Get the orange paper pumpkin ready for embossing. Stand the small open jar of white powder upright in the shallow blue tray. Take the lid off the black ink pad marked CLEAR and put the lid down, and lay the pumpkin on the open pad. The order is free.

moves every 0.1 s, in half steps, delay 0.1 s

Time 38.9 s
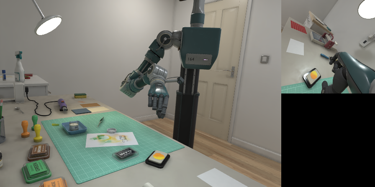C511 R524554420496595469503469405037t515511612i515582614m506543574r490540566l479539559e489544527

hold
hold
hold
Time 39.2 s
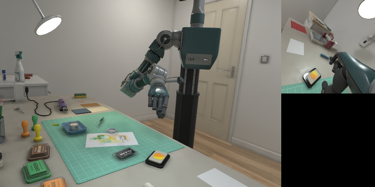C511 R524554420496595469503469405037t515511612i515582614m506543574r490540566l479539559e489544527

done
